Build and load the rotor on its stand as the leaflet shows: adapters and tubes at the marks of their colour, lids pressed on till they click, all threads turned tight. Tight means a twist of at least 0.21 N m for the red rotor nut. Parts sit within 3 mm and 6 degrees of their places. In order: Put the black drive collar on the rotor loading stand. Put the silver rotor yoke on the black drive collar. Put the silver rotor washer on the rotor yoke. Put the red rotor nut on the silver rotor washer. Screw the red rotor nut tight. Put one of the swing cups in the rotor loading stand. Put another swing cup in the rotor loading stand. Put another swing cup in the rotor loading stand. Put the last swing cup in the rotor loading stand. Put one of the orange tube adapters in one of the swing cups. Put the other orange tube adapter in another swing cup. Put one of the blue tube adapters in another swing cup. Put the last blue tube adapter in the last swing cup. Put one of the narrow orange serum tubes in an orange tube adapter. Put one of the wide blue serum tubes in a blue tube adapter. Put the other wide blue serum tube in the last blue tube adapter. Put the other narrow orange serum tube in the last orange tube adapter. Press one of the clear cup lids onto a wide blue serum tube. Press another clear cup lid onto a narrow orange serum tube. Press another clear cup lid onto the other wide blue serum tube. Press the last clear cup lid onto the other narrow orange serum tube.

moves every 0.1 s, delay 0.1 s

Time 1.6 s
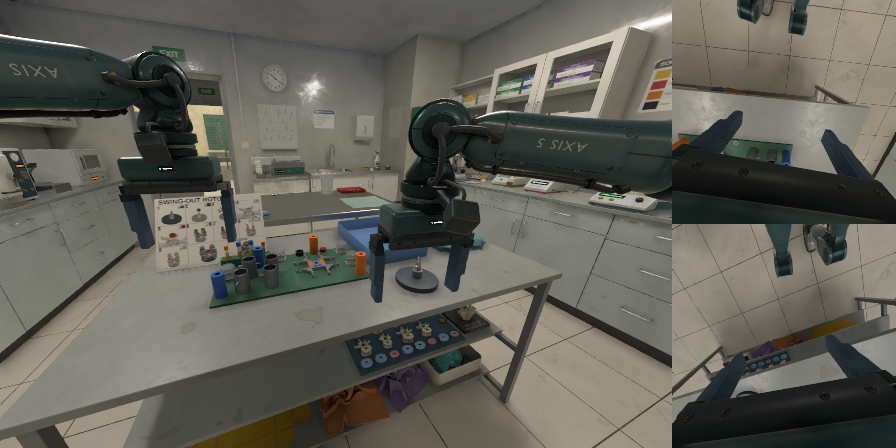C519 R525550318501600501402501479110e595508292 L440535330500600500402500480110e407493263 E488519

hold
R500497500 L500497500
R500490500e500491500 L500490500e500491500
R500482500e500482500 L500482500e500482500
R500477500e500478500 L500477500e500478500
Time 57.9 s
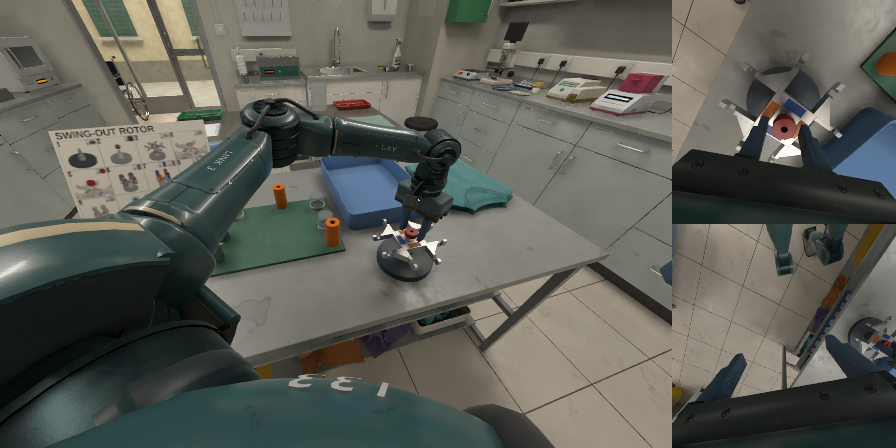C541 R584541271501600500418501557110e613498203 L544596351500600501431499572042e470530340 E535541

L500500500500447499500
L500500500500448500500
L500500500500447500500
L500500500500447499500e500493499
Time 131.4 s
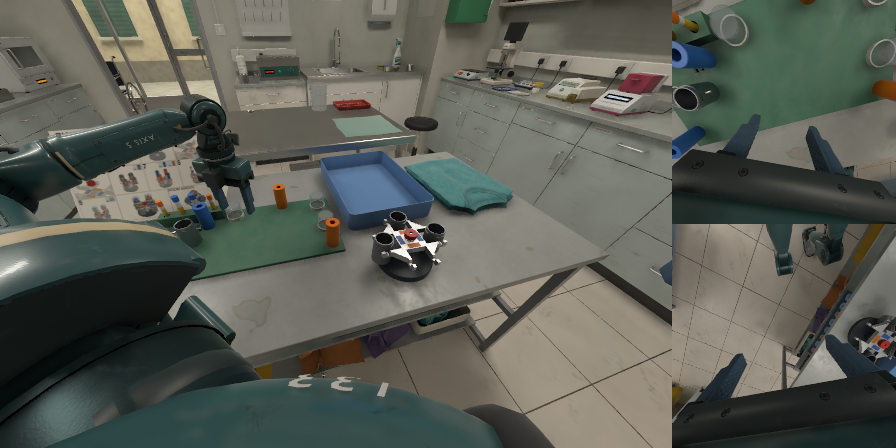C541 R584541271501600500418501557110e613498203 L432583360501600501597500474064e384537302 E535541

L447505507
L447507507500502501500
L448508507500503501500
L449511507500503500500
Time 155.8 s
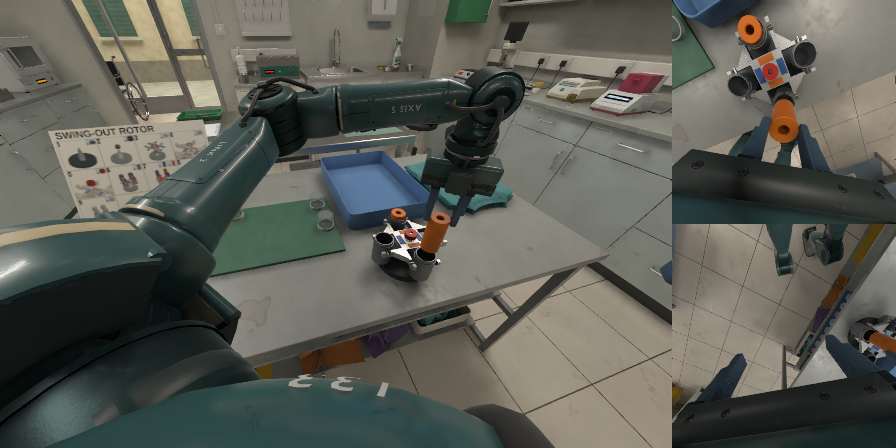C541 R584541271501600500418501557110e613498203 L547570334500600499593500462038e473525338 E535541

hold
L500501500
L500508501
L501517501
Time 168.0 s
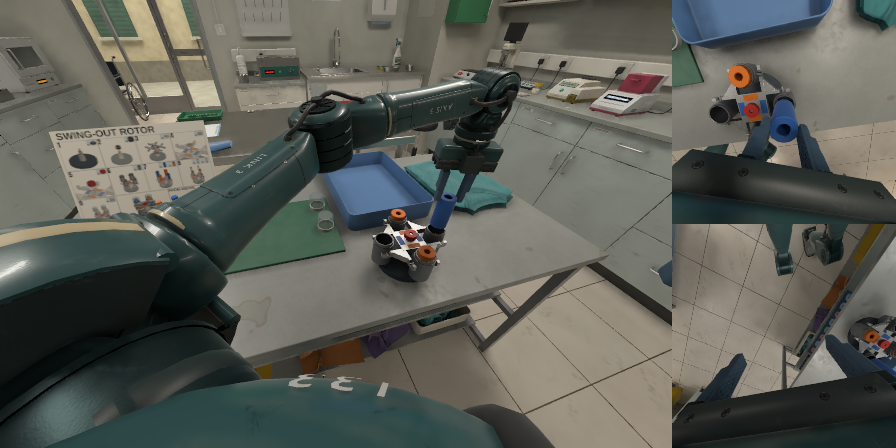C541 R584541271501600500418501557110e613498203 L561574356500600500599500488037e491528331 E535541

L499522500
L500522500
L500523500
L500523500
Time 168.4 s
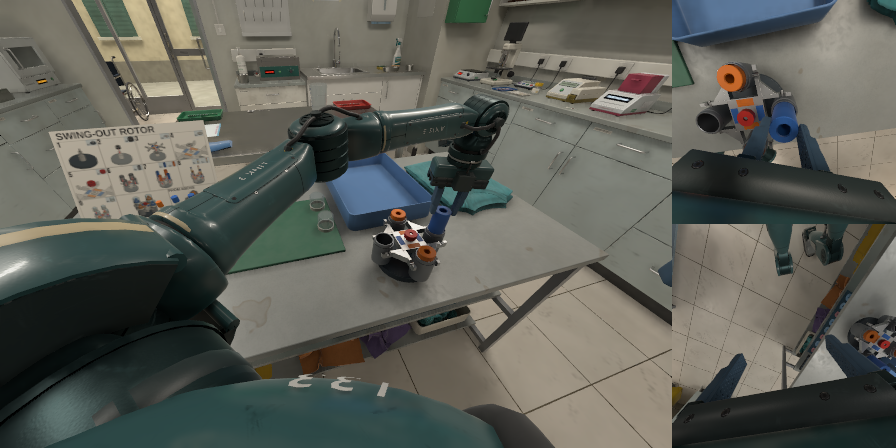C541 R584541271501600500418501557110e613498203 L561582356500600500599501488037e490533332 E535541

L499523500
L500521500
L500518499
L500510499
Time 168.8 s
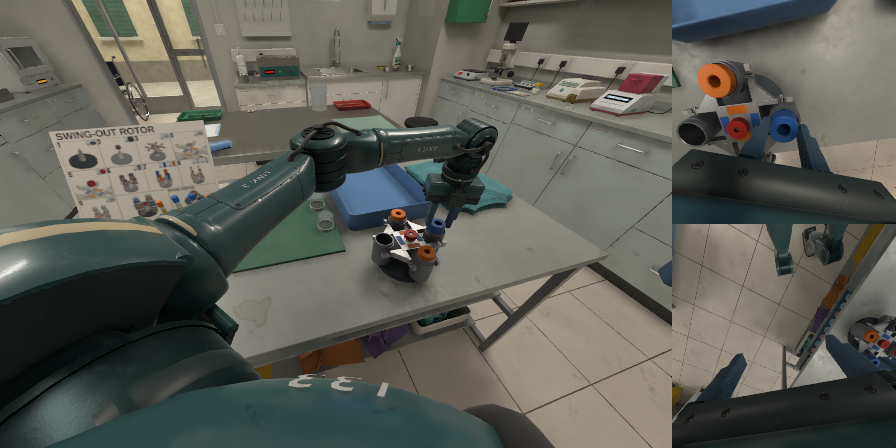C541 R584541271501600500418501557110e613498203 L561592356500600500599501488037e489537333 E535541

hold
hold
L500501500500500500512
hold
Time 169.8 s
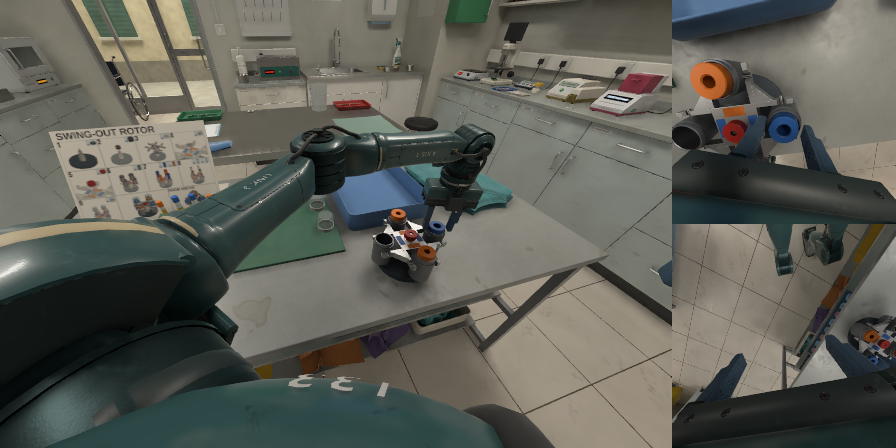C541 R584541271501600500418501557110e613498203 L561595356500600501599500488049e489539333 E535541

L479478498
L462482496
L450487496
L447491495499500500504
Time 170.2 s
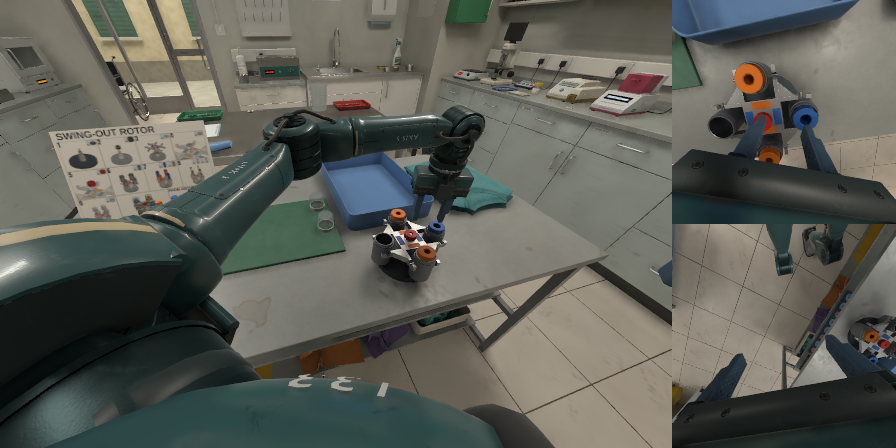C541 R584541271501600500418501557110e613498203 L549586355500600501599500488049e479535337 E535541

L446493495
L446495495
L445496494
L445497494
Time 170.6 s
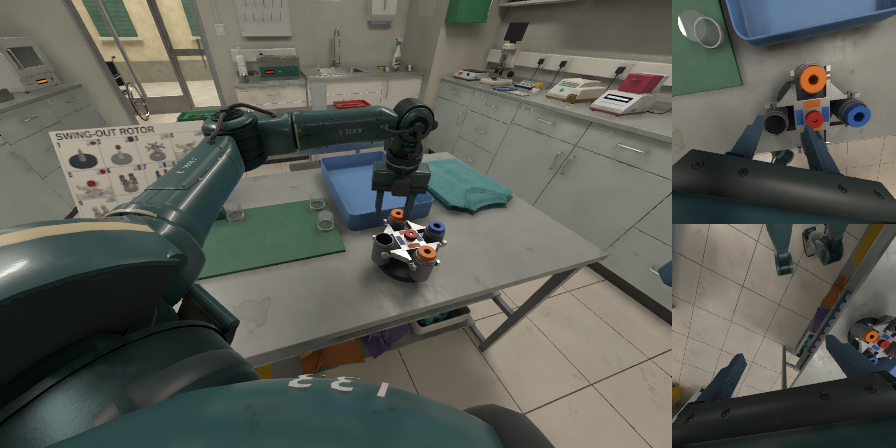C541 R584541271501600500418501557110e613498203 L526583353501600501599500487053e454534342 E535541

L444497495
L445498495
L445498494
L445499494
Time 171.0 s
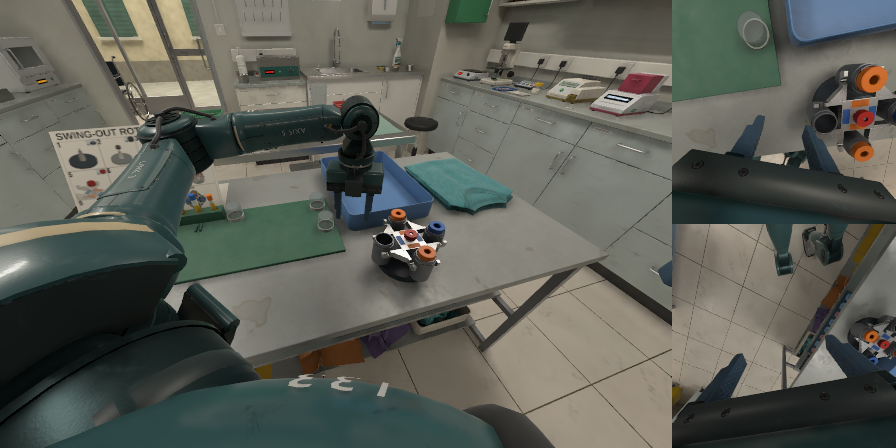C541 R584541271501600500418501557110e613498203 L503582350501600501599500488053e431534339 E535541

L445499495500500501500
L446500495
L445500495
L446500494
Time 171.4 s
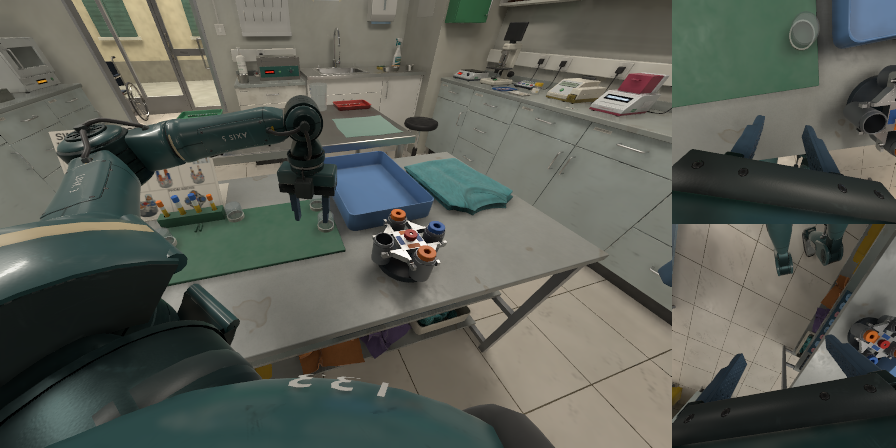C541 R584541271501600500418501557110e613498203 L479581348500600501599500488053e410536329 E535541

L446500494
L446501494
L445501495
L446501495e471507457
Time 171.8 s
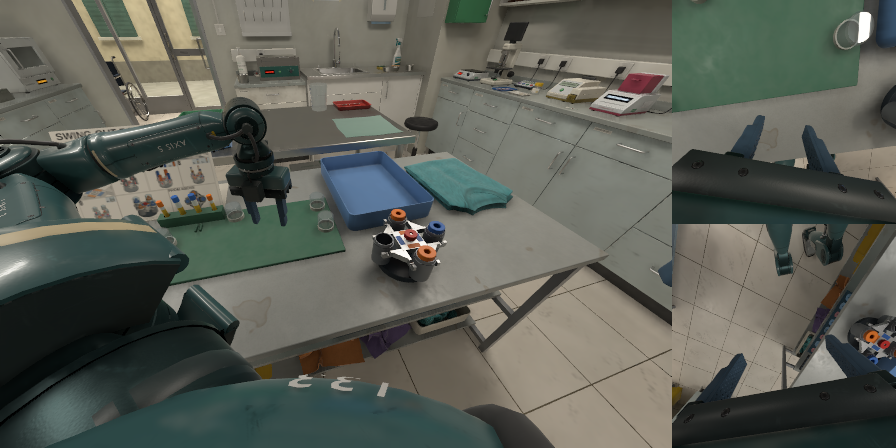C541 R584541271501600500418501557110e613498203 L459582345500600501599500488053e392538313 E535541

Re500503500 L446501495e475509457
L445501495e479510455
L446502495
L447503494
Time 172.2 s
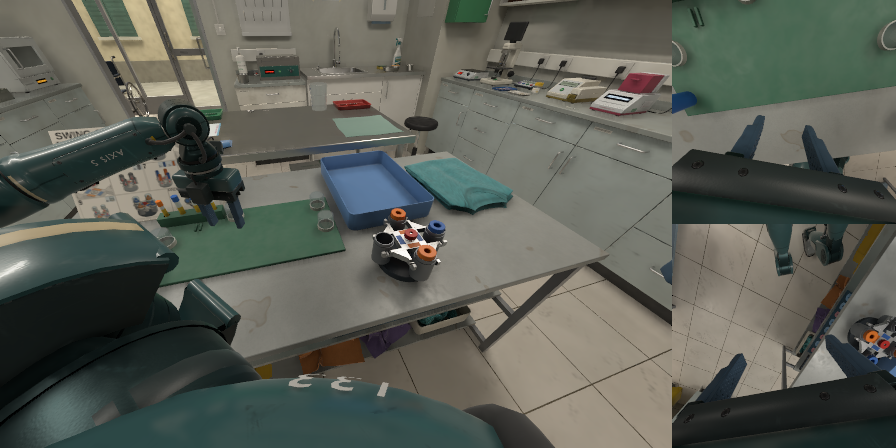C541 R584541271501600500418501557110e613498203 L435581343500600501599500487053e380541293 E535541

L446504494
L446504494499500501500e492495464
L445504494
L446504495
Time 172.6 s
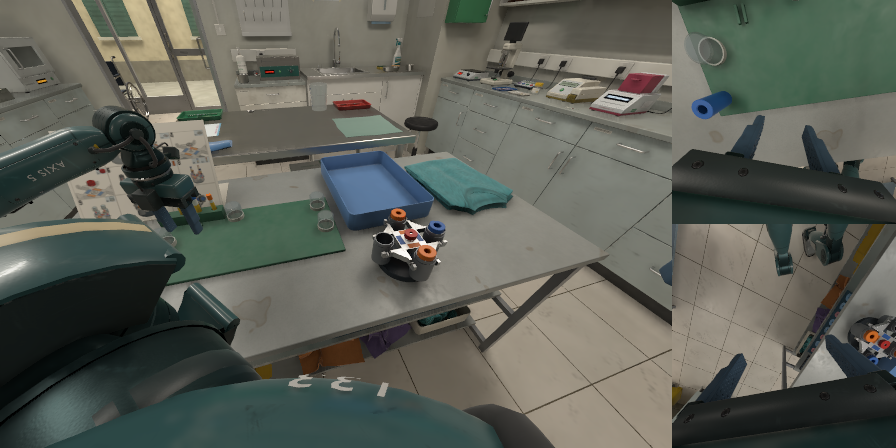C541 R584541271501600500418501557110e613498203 L409583340500600500599500487053e376541276 E535541

L446506495
Re501500500 L448508495e499502480
L450511495e500503485
L454514495e500502488
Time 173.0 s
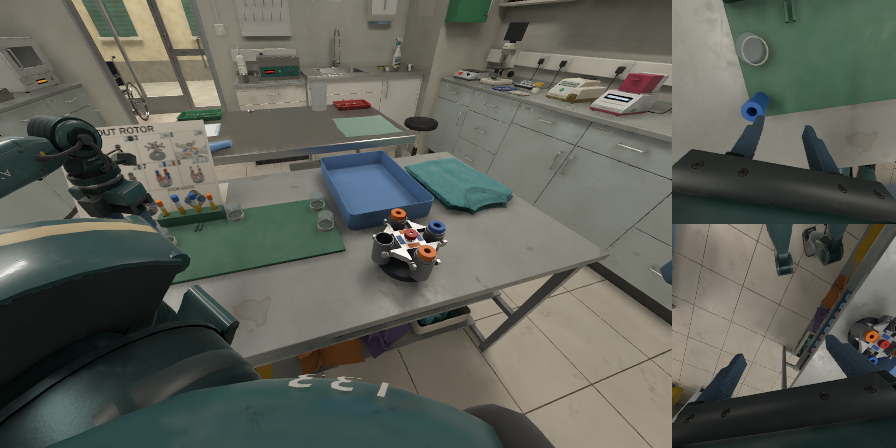C541 R584541271501600500418501557110e613499203 L389586338500600500599500487053e375540265 E535541

L469518497e500502492
Re499498499 L486519499e500504496
L496513500e500504499
hold
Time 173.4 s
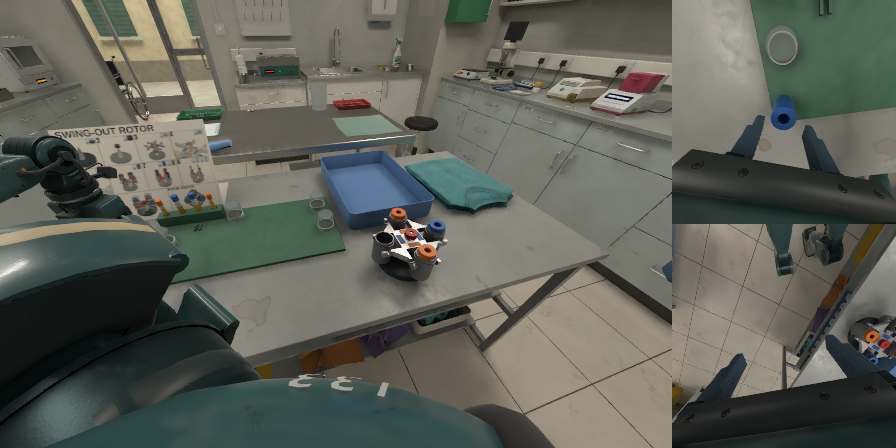C541 R584541271501600500418501557110e613499203 L375593337500600500599500487053e375542261 E535541

hold
hold
L500506501
L500511502
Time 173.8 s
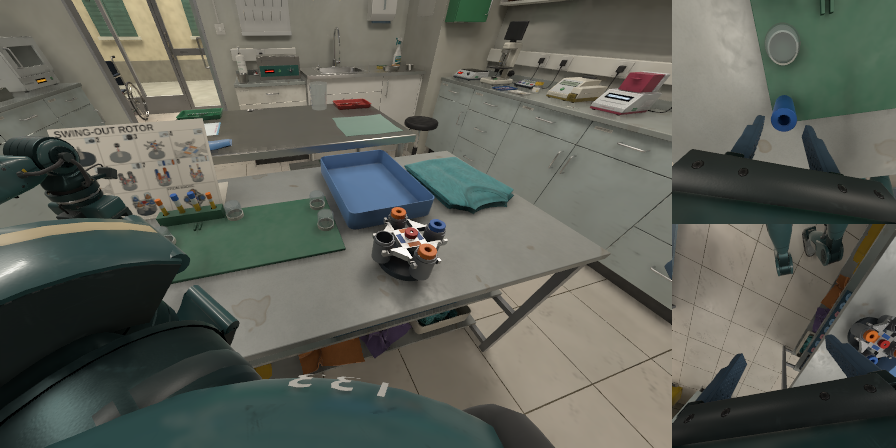C541 R584540271501600500418501557110e613498203 L375593337500600500599500487053e375541261 E535541

L501512501
L501511500
L500508500
hold
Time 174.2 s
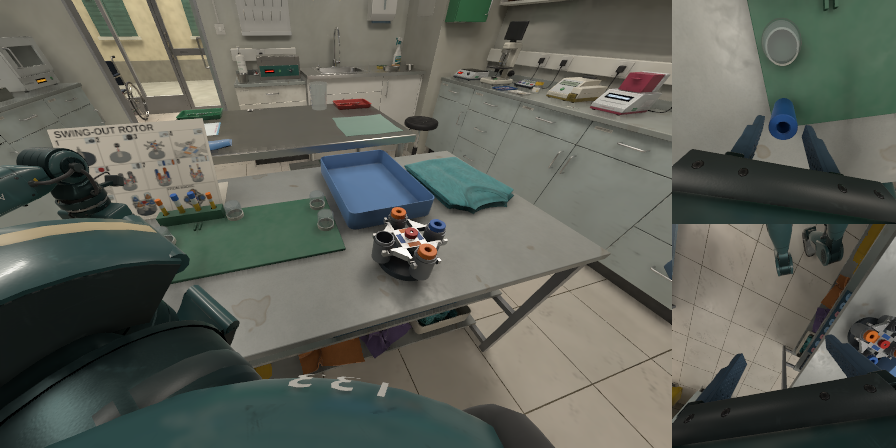C541 R584540271501600500418501557110e613498203 L375598337500600500599500488053e375542262 E535541

L500501501
L500501500500500500460
L500501500500500500460
L500500500500500500460
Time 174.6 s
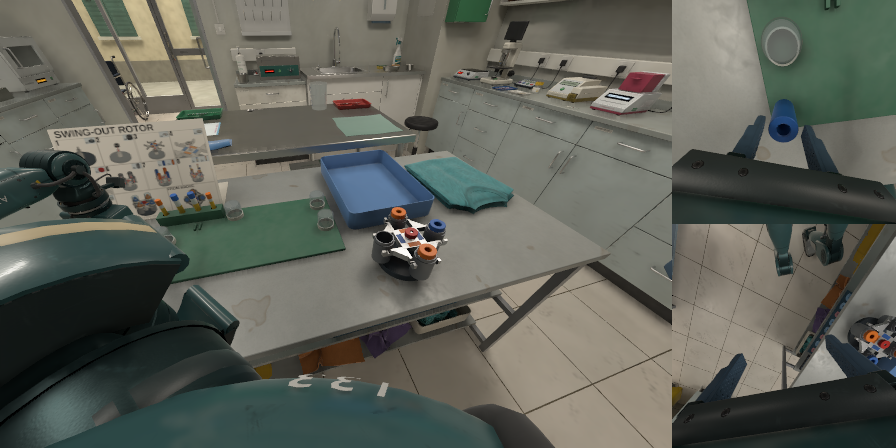C541 R584540271501600500418501557110e613498203 L375599337500600500599500488046e375542262 E535541

L500500500500500500460
L500500500500500500490
L500500500500500500490
L500500500500500500490
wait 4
L501490500
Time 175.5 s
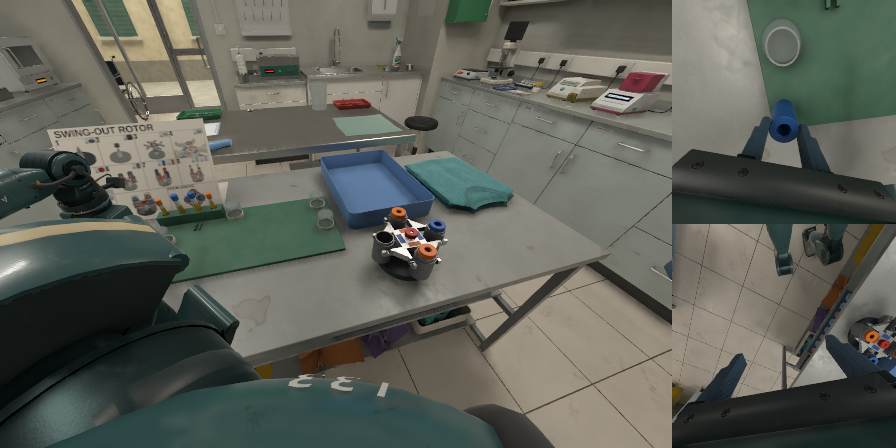C541 R584540271501600500418501557110e613498203 L375599337500600500599500488038e375542262 E535541

L503478500e500499501
L509466501e500498504
L517459502
Re499499500 L529460502e500485508
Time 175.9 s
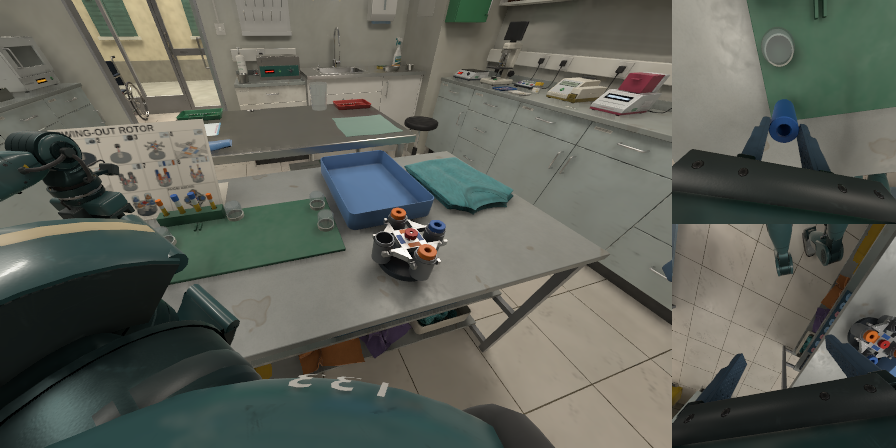C541 R584541271501600500418501557110e613498203 L378589338500600501599500488038e375542262 E535541

L538465502e501473510
L545470503e501475511
L548475503e502480515
L549480504e503483519
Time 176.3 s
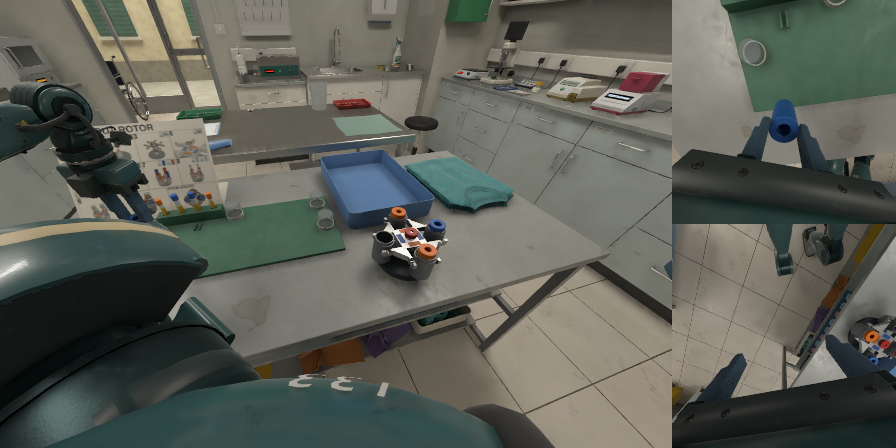C541 R584540271501600500418501557110e613498203 L395574339499600501599501487038e375532266 E535541

L551483504e504488525
L552485504e505489527
L553487503e507492532
L553489503e508502538
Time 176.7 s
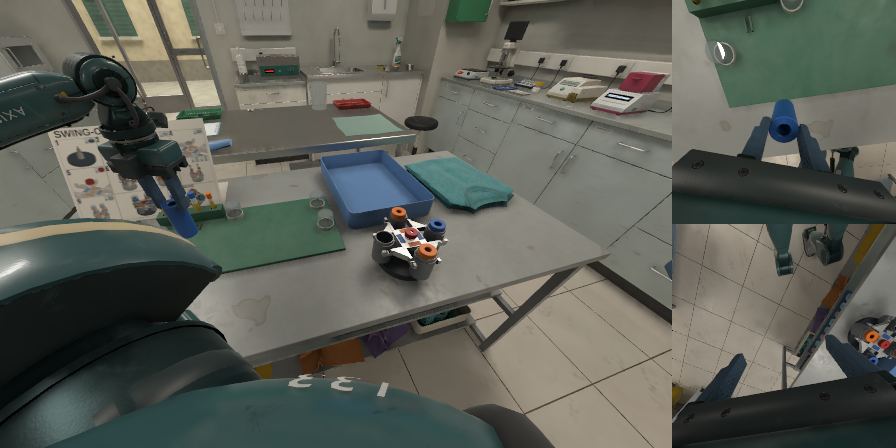C541 R584540271501600500418501557110e613497203 L417566340499600500599501488038e377526276 E535541

L553490504
L553492504
L554493503
L554494503
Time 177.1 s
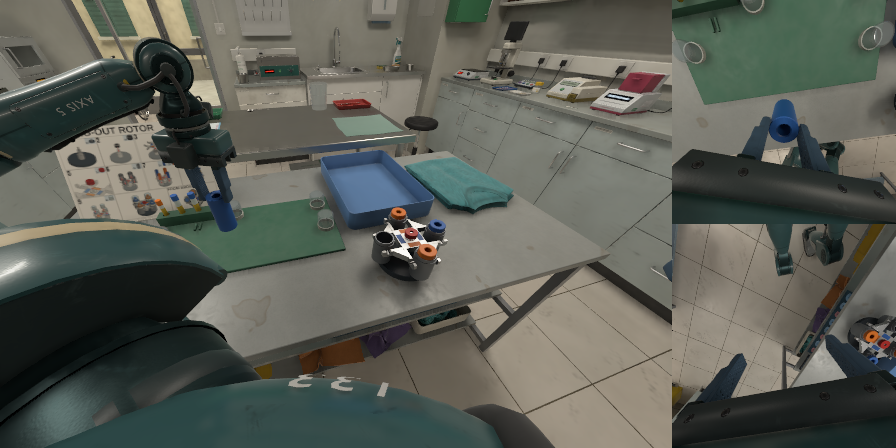C541 R584540271501600500418501557110e613498203 L437563342499600500599501487038e382529295 E535541

L553495504500499499500
Re500501500 L546497503e535517543
Re500501500 L540497503e531505532
L539497502e531498528
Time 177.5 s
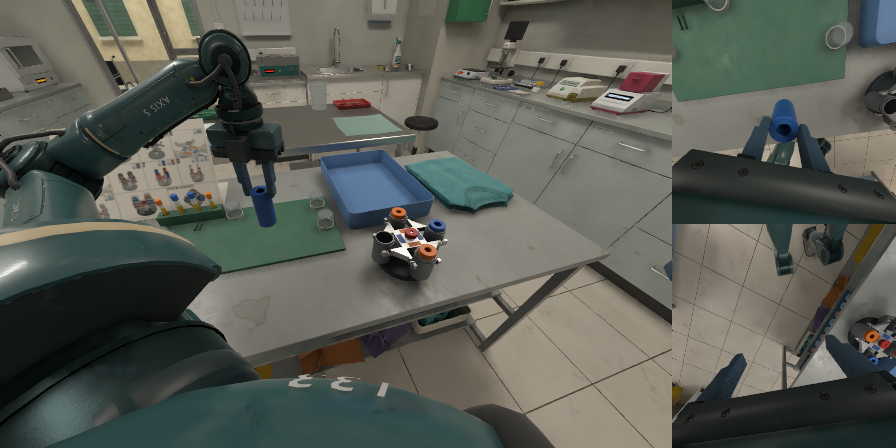C541 R584540271501600500418501557110e613497203 L461560343500600500599500488038e396538317 E535541

Re500498500 L545498502e535495528
L552499503e540490527
L554499504e543485525
L554500503e541481520
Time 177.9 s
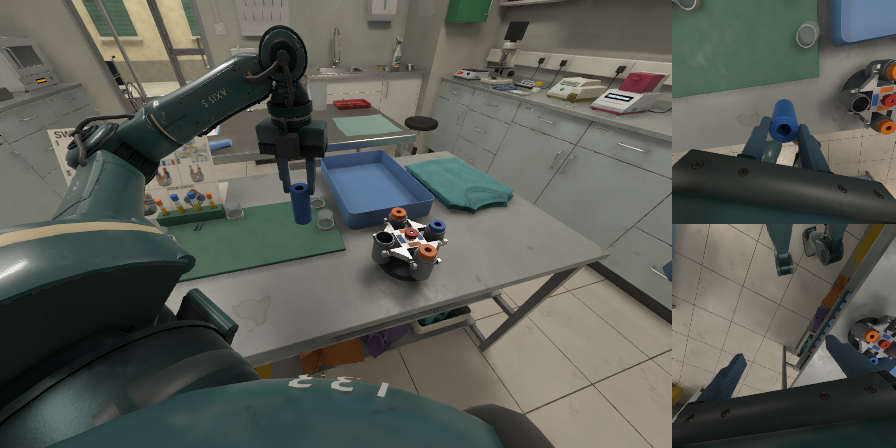C541 R584540271501600500418501557110e613497203 L481560344499600500599501488038e411536330 E535541

L554501503500501499500e542478516
L554503503e543480513
L554505504e545487511
L553507504
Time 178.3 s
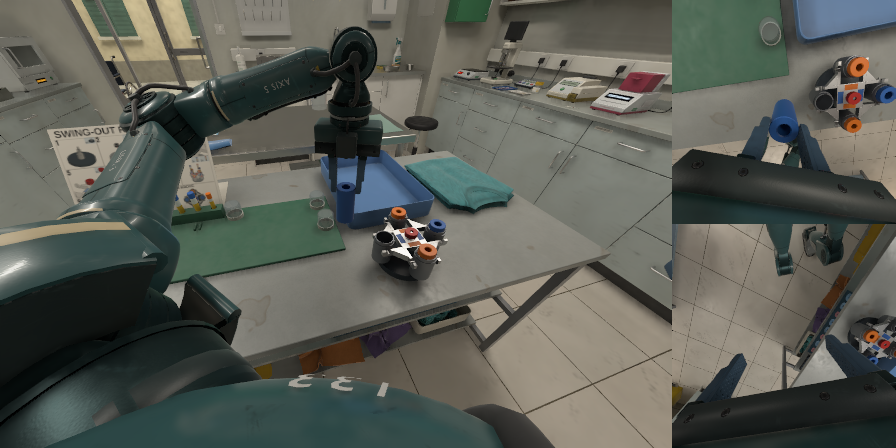C541 R584540271501600500418501557110e613497203 L504560346499600499599501487038e430527338 E535541

L551510503
L545515502
L528519502
L512520501
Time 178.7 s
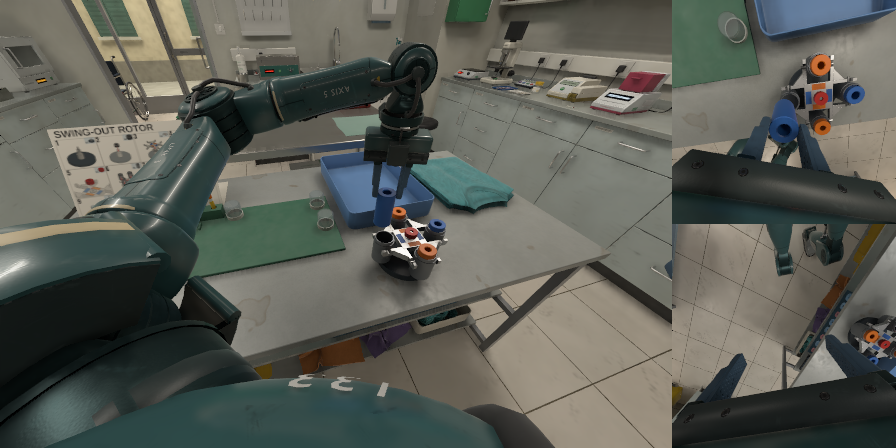C541 R584540271501600500418501557110e612497203 L524565347499600500599501487038e449526341 E535541

L503512501
L501504500
hold
hold
L499508499
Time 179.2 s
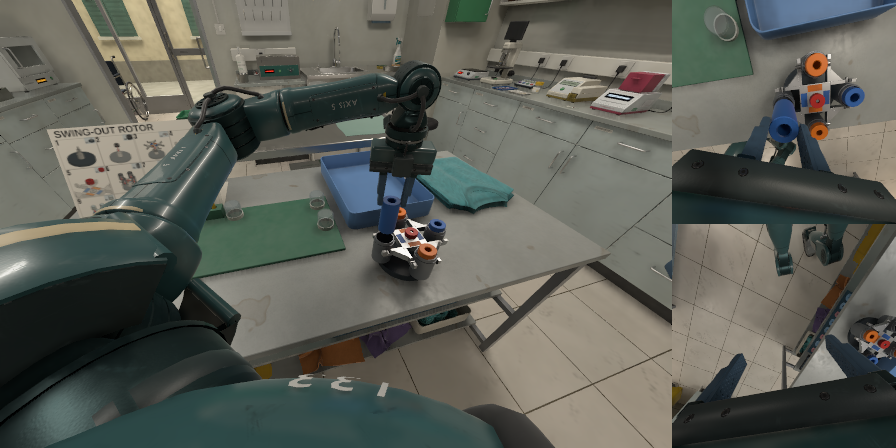C541 R584540271501600500418501557110e613497203 L526570347500600500599500487038e452528341 E535541

L499517497
L500522498
L500523499
L500523500
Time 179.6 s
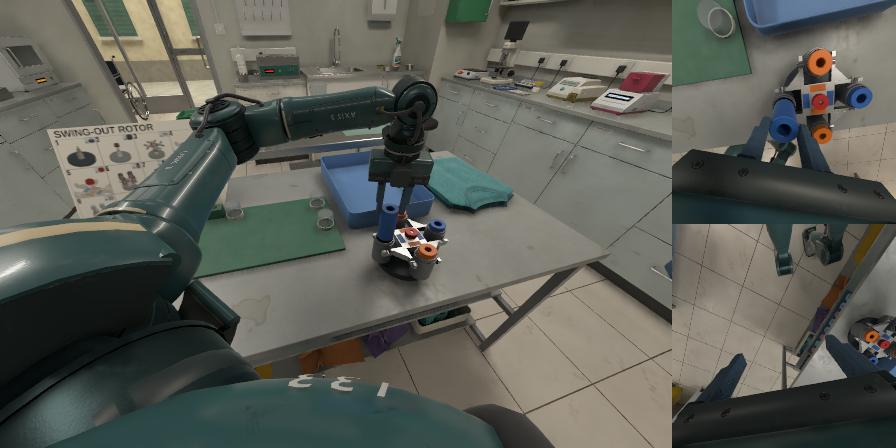C541 R584540271501600500418501557110e613497203 L526576346500600500599500487038e451531342 E535541

L499524500
L500523500
L500523500
L500521500
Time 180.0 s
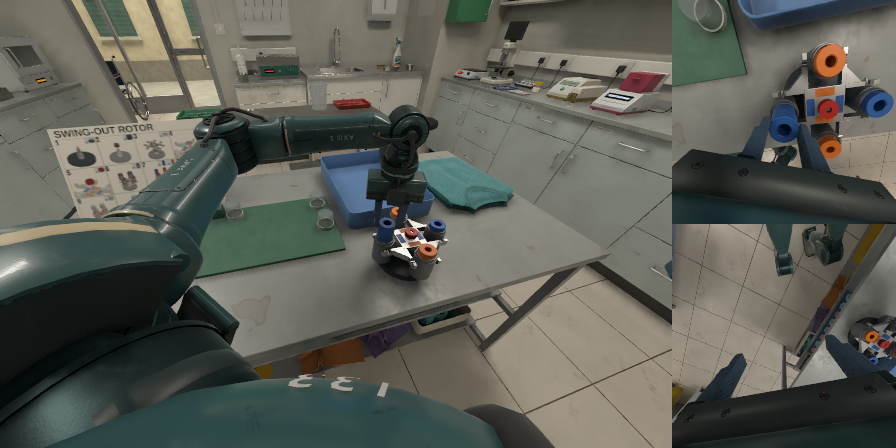C541 R584540271501600500418501557110e613497203 L526585346500600499599500488038e451536342 E535541

L500519500501500500500
L500511500
hold
L500501500
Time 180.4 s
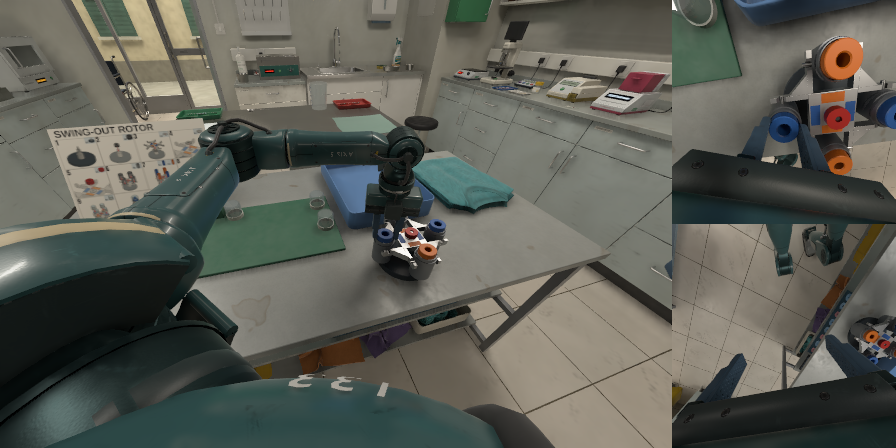C541 R584540271501600500418501557110e613497203 L526593346500600500599500488038e451539342 E535541

hold
L500501500500500500511
hold
hold
hold
